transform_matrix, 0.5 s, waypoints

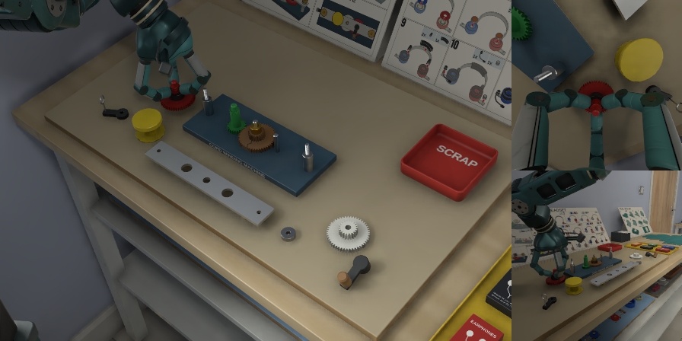R 525 -102 43, 0 -1 -100, 24 97 -1, 18, tips 0 -19 135, 15 8 135, -14 8 135. Base. Camera -441 -454 894, 67 16 -72, 13 -99 -9
matrix: -0.970 0.242 -0.003 0.525 0.242 0.970 -0.006 -0.102 0.001 -0.007 -1.000 0.043; gripper: 0.018; thumb: 0.000 -0.019 0.135; index: 0.015 0.008 0.135; middle: -0.014 0.008 0.135
base: 0.000 0.000 0.000

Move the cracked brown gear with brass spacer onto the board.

matrix: -0.970 0.242 0.000 0.526 0.242 0.970 -0.010 -0.102 -0.002 -0.010 -1.000 0.056; gripper: 0.025; thumb: 0.000 -0.020 0.135; index: 0.018 0.011 0.136; middle: -0.018 0.011 0.136
